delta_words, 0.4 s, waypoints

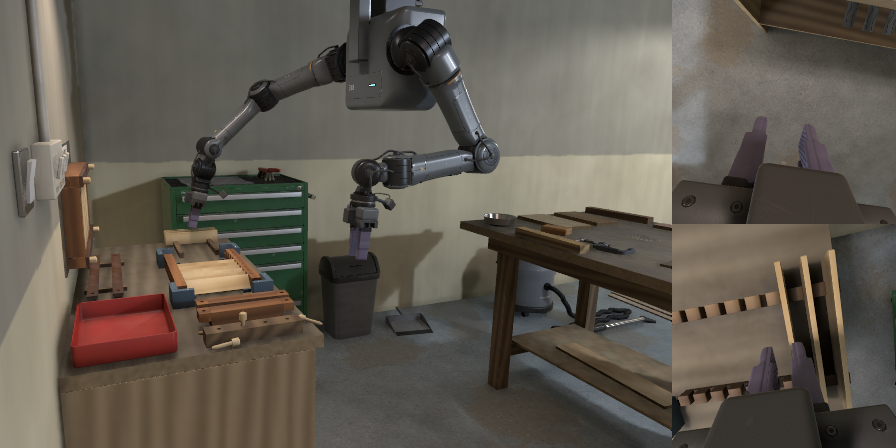R -523 378 1830, -21 97 -12, -40 3 92, 18. L 62 332 1272, -8 99 -7, -39 4 92, 35. Base. Camera 458, 0 20 98, 100 -2 0

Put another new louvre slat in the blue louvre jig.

R left 3 away 8 tipaway 1 tipleft 1 L right 0 B500500500
